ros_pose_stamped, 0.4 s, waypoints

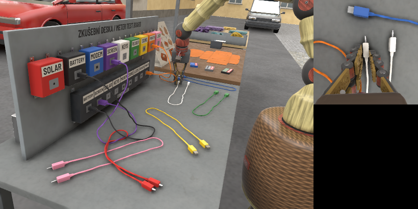R 474 -512 24, -4 -22 -98, -99 14 0, 14. Base. Camera 539 814 435, 3 -92 -39, -99 -7 8
pose: {position: {x: 0.4738, y: -0.5115, z: 0.0239}, orientation: {x: 0.651, y: -0.751, z: 0.071, w: 0.086}}
gripper: {position: 0.0141}
base: {forward: 0.0000, left: 0.0000, turn_left: 0.000}

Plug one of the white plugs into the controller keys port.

pose: {position: {x: 0.4730, y: -0.5110, z: 0.0223}, orientation: {x: 0.652, y: -0.750, z: 0.069, w: 0.087}}
gripper: {position: 0.0088}
